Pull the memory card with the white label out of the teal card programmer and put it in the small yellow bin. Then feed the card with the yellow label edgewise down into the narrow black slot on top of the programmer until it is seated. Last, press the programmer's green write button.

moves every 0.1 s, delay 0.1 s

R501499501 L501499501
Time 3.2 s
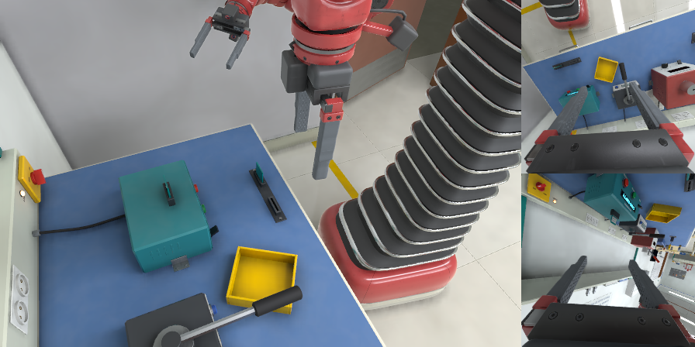C547 R474613445463529412593514466080e545612512 L518586341500600500518500402080e565523355

L499498500499500501500
L496497499499499503500
Re497499500 L489495497498498507500e500509500
Re497499500 L481493494497497512500e502513500
L473492492495497516500
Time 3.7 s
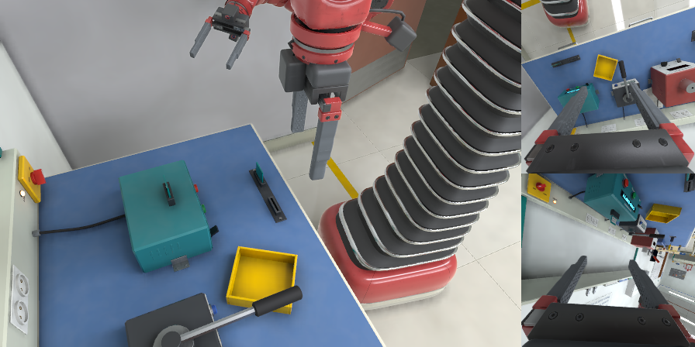C547 R474613445463529412593514466080e545612512 L517585341498600499518500402080e565524355

L467493491494496519500
Re500500500 L467493493494497518500e499526509
L471494497495497516500e489539516
L477497499496497513500e481543521
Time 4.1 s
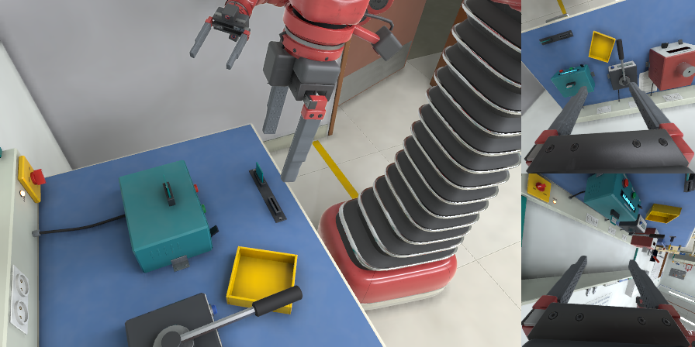C547 R474613445463529412593514466080e545612512 L506583337478597493523498403080e567530356

L481500500497496511500e481537524
L481502501497497511500e480533527
L475505505496497513500e474537539
L469510510495496515500e470541550
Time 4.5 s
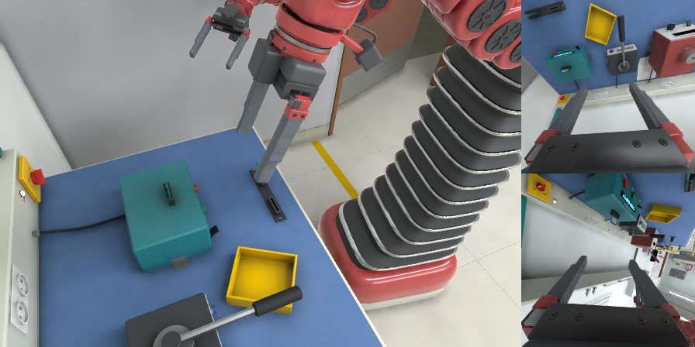C547 R474613445463529412593514466080e545612512 L498583337464592489526499404080e561543363

L466520519495496515500e468545560
L467532528495496513500e470548566
L471542537496497510500e472551566
Re498499500 L475546542496498507500e479552562
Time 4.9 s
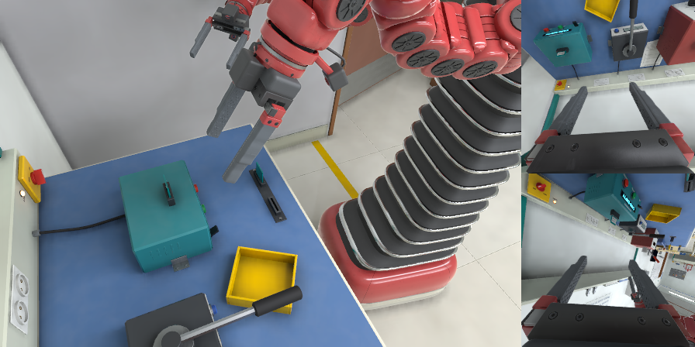C547 R474613445463529412593514466080e545612512 L486589342448584483530500405080e552558382

L477546544497498505500e487547557
L477545544497499505500
L477545544497499505500
L478546543498499505500
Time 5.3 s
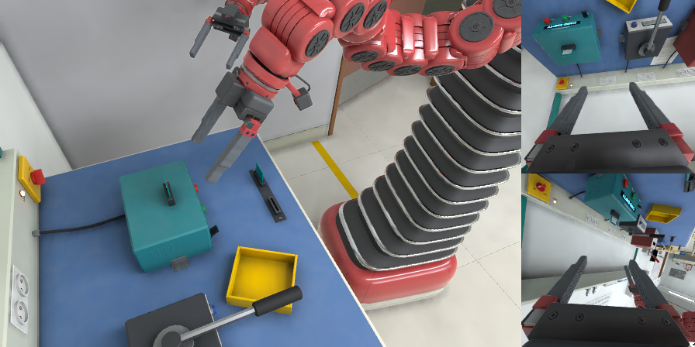C547 R474613445463529412593514466080e545612512 L478605357443579480533500405080e547574402

L478545544498498505500
L478546544498498505500
L477546544498499506500
L477547543498499506500
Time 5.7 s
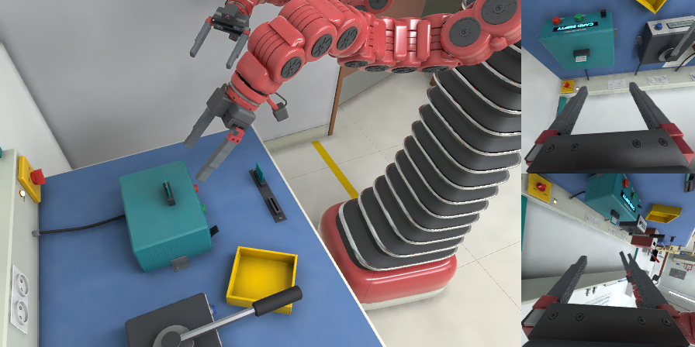C547 R474613445463529412593514466080e545612513 L470621372439576477535499406080e549586417

L477544537499499506500
L476541531499500505500
L479533520
L484524509
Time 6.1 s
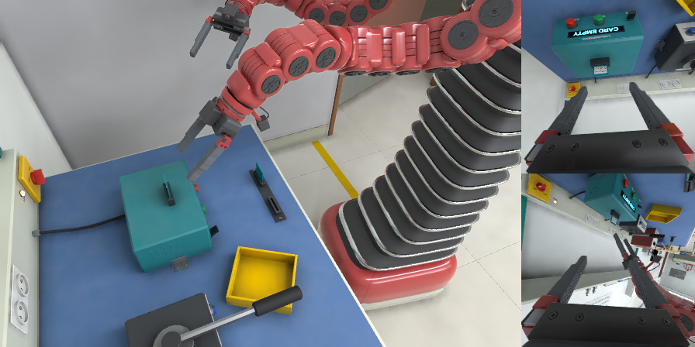C547 R474613445463529412593514466080e545612512 L462638385435571475536499407080e552596424

L490512502
L495504499
L499500499500500501500
hold
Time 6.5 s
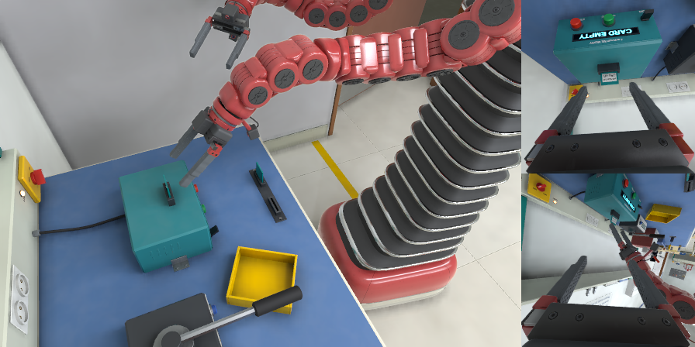C547 R474613445463529412593514466080e545612513 L458644388434571475535500407080e550599422

L501499500
hold
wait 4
L502497500
hold
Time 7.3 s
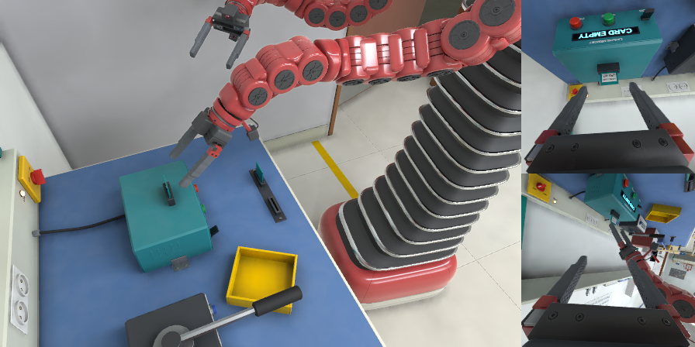C547 R474613445463529412593514466080e545612512 L458645387434570475536500407080e550600421

hold
hold
L499501499500500500478
L496505497
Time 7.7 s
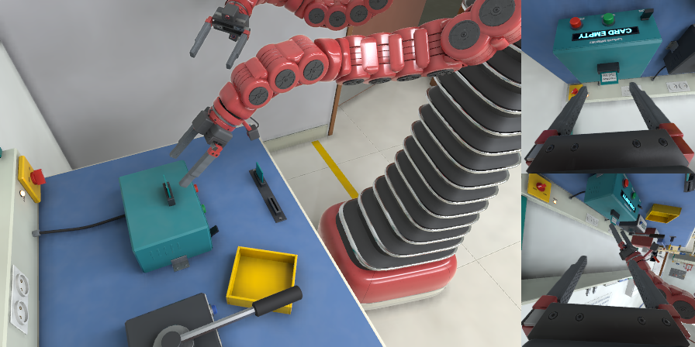C547 R474613445463529412593514466080e545612512 L458644387434570475535500407080e551599422

L491511494
L487516493500500500475
L485518492
L486517492
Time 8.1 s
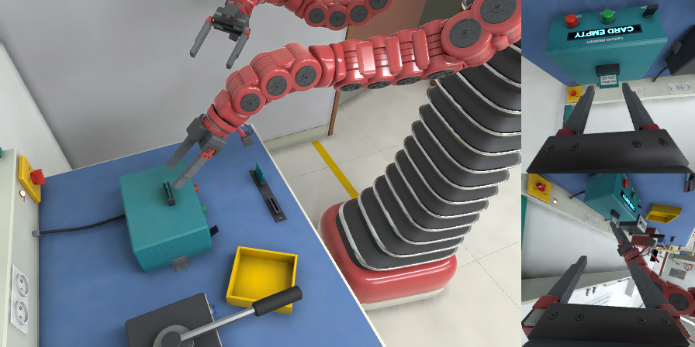C547 R474613445463529412593514466080e545612512 L454649386434570474536499407052e548600417

L489512493
L493510497
L496503498
L499501500
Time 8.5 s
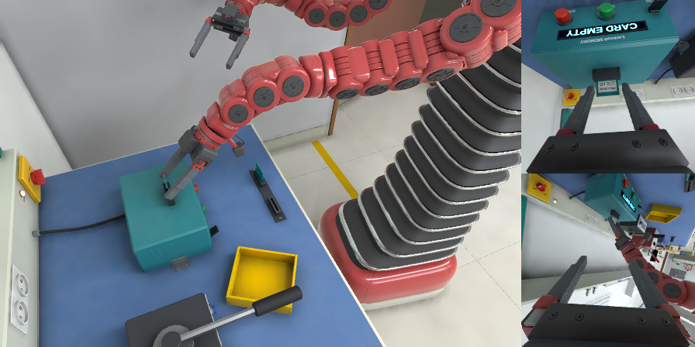C547 R474613445463529412593514466080e545612512 L450653383434570474536499407052e545600411

hold
L501499500500500500460
L501499500500500500460
L501499500500500500460
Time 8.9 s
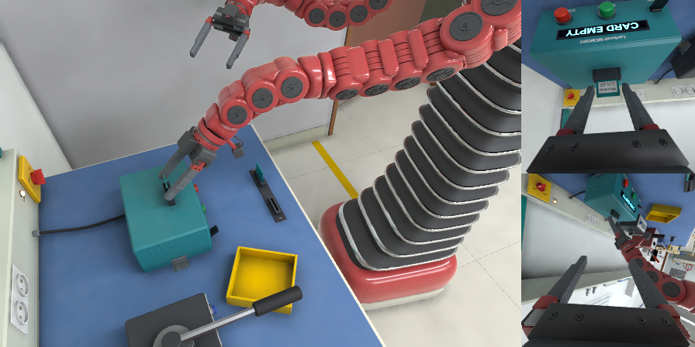C547 R474613445463529412593514466080e545612512 L449654383434570474536500407050e544600410

L501499500500500500460
L502499500500500501490
L502499500500500501490
L501499500500500500490
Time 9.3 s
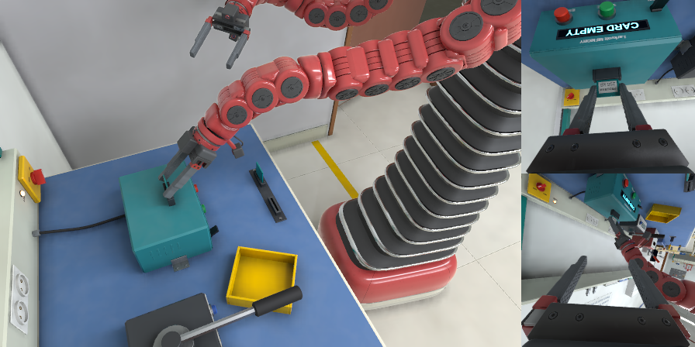C547 R474613445463529412593514466080e545612513 L449654383434570474536500407041e544600410

L501499500
hold
hold
hold
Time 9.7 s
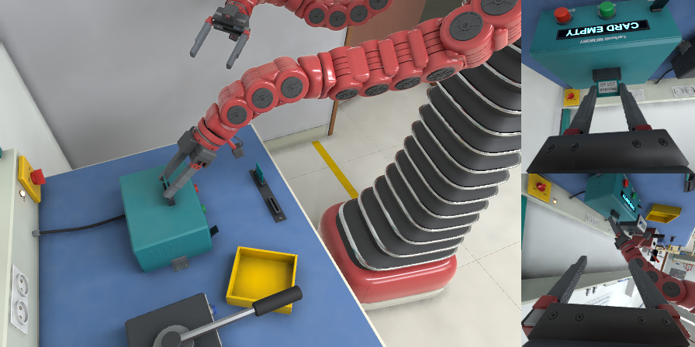C547 R474613445463529412593514466080e545612513 L449654383434570474536500407041e544600410

hold
L501493500
L502488500
L501479500
L501473500
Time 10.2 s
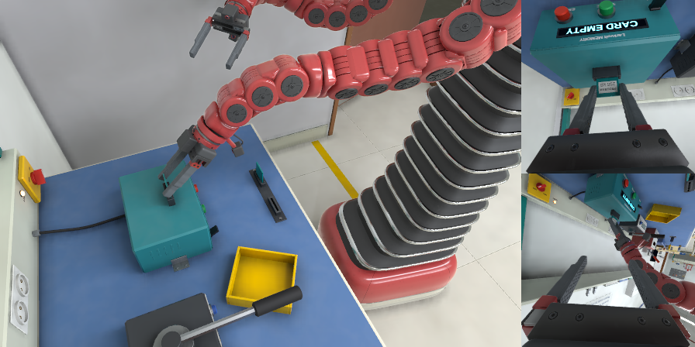C547 R474613445463529412593514466080e545612512 L449652383434571474536500407041e544599410

L501469501500500501500
L504469499
L513476493501499499500
L522484486501499498500e509494502
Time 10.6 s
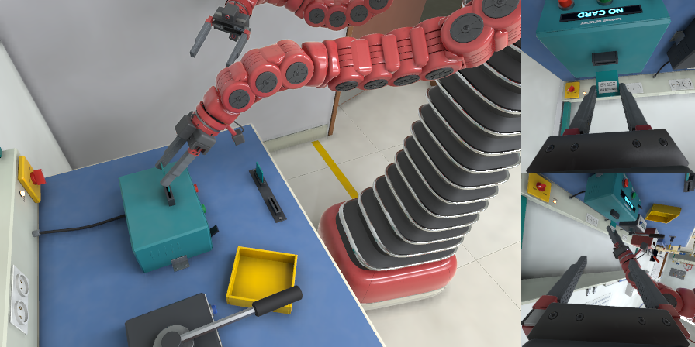C547 R474613445463529412593514466080e545612513 L450642383433570475536500407041e544596412

L536497476502498497500e515500501
L546509470502497496500
L552515465502497495500
L554520464502497494500
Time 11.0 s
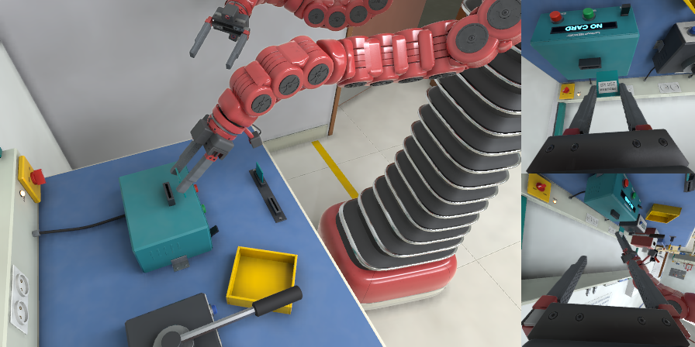C547 R474613445463529412593514466080e545613513 L462642375436573475538501407041e549596414

L554520464502497494500
L554520465502496495500
L554519465502496495500
L554521465502496494500
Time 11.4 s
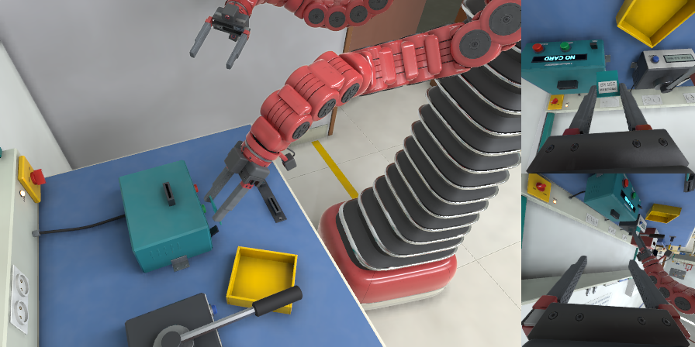C547 R474613445463529412593514466080e545613513 L480649362442577475541501409041e556600413

L553523465502497494500
L551525466502497494500
L544529472503497494500
L535531478502497495500
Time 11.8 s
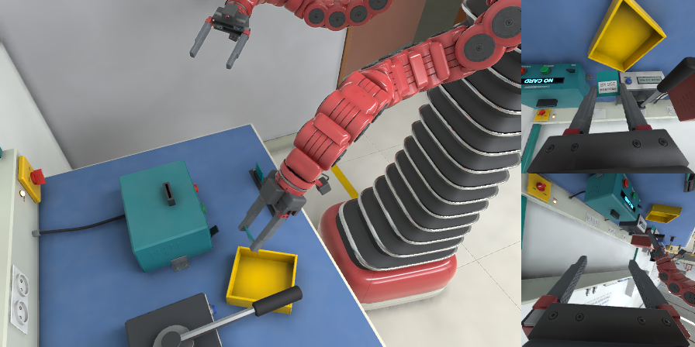C547 R474613445463529412593514466080e545613513 L497657349448581474545501411041e563605407

L523526487502497496500
L513520494
L506510497
L502503499
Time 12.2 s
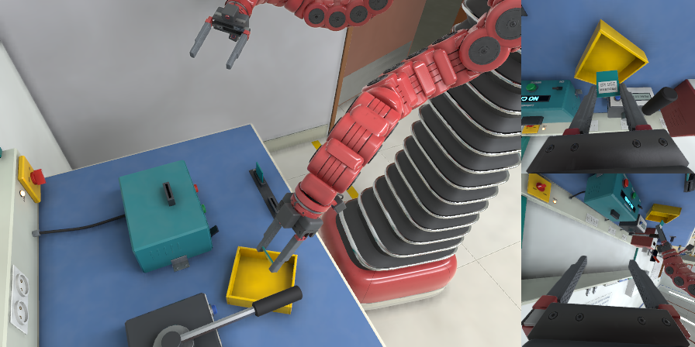C547 R474613445463529412593514466080e545613513 L505666345452584475547500412041e567610403

L501499500500500500500
hold
hold
L500500500501500499500
L499503500502500497500
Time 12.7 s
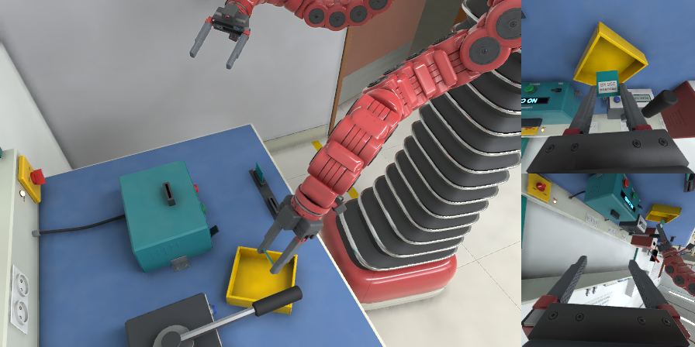C547 R474613445463529412593514466080e545613513 L505667345453584475547500412041e567610402

L498509499504500493500
L498515499505500490500
L497521499507500487500
L497523497508500485500
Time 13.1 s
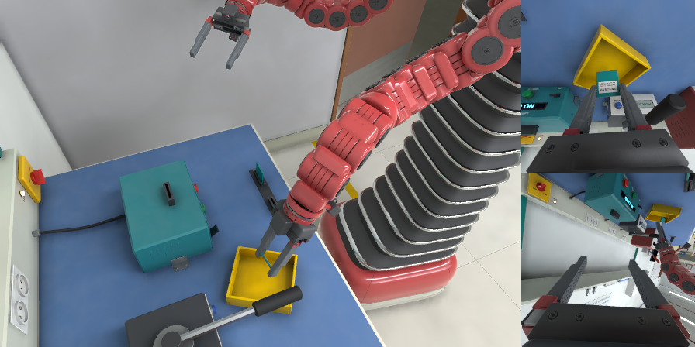C547 R474613445463529412593514466080e545613512 L504671344460589478548500412041e565609398

L498523499509501485500
L499519498509500486500
L500513499507500490500
L502508499504500493517e491479467
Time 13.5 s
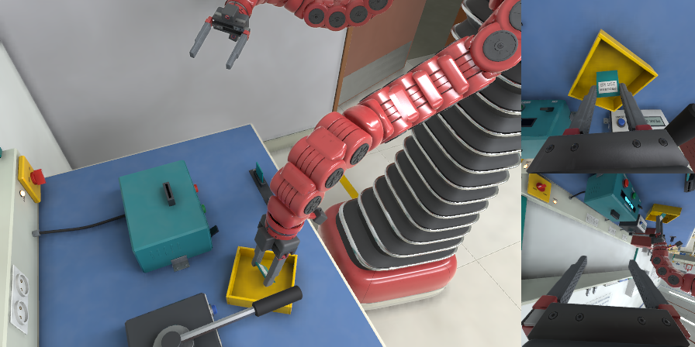C547 R474613445463529412593514466080e545613513 L502678344475596486547499412041e559604383

L503504501502500497500
hold
hold
hold
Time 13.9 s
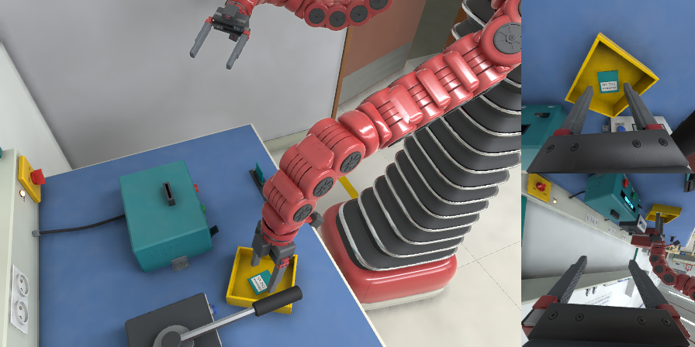C547 R474613445463529412593514466080e545612512 L503681343482598490547500412058e557600376

L500498500
hold
hold
hold
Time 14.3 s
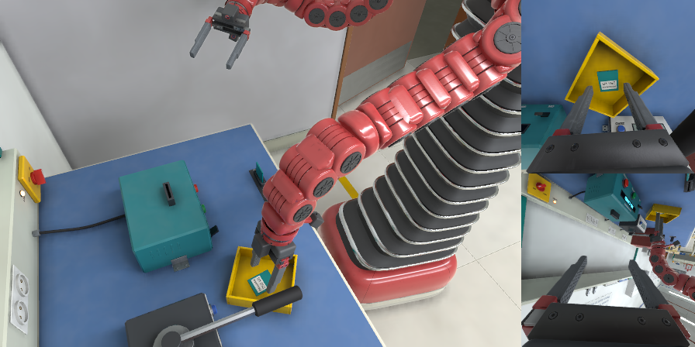C547 R474613445463529412593514466080e545612512 L503681343481598490547500412058e557600375

L500492501500501501500
L500485501499501503500
L499471501497502506500
L499462504495502509500
L499460517494503511500
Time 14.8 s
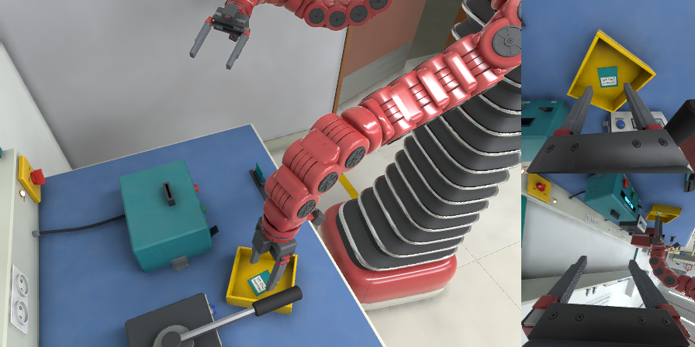C547 R474613445463529412593514466080e545612512 L502677343478597489546500411058e558600379

L503468533494503512500e505505569
L506481550495503512500e508505579
L509493559495502510500e512507581
L510501566495502509500e518511580
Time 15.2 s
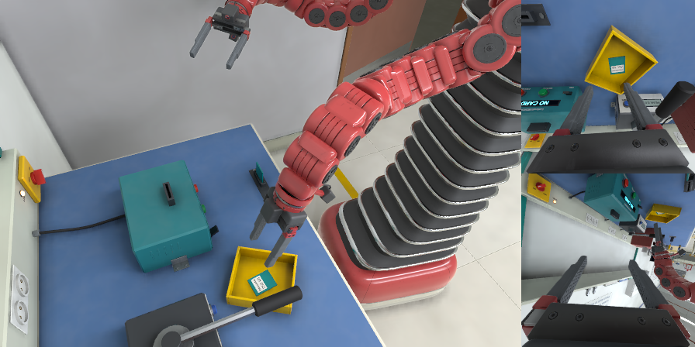C547 R474613445463529412593514466080e545612513 L502664352463592484543501410058e560602401

L510503568495502509500e526515576
L510503568495502509500e533515572
L509503567495502509500e540515566
L509503567495502509500e543513561
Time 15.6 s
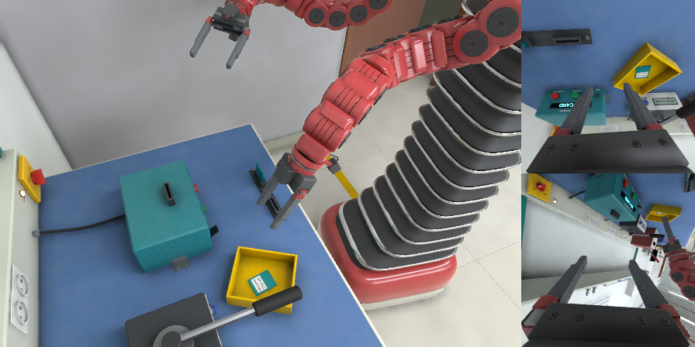C547 R474613445463529412593514466080e545612513 L506665374453586481541502409058e569606427

L509502567495502509500e548513555
L509502568495502509500e552512550
L509502568494502510500e554512544
L506504564495502510500e549511535
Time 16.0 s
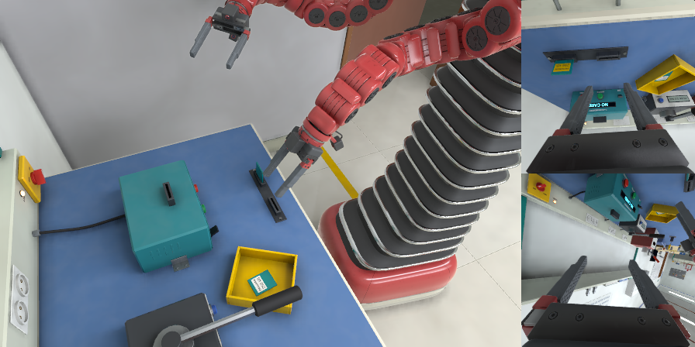C547 R474613445463529412593514466080e545612513 L510666397444579477539501408058e585610447

L503507558496503509500e540508528
L498509542497502507500e524509517
L494509523
L494507508
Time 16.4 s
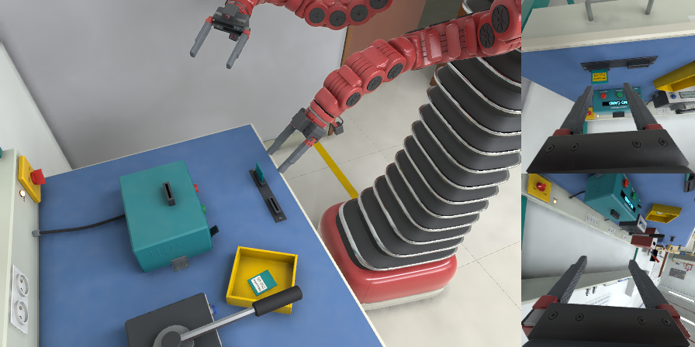C547 R474613445463529412593514466080e545612513 L512668416436573475536500407058e600613457

L496505502500501501500
hold
hold
hold
